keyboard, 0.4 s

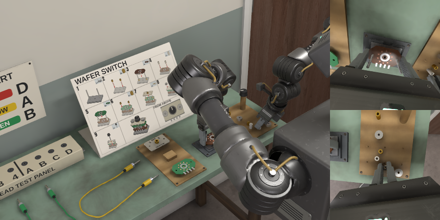R 294 1093 1343, -33 91 26, 62 0 79, 11. L 114 1087 1276, 0 100 0, 81 0 59, 83. Base. Camera 1120, -3 60 80, 100 6 0

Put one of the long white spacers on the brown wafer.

R> x3 L> r3 z17
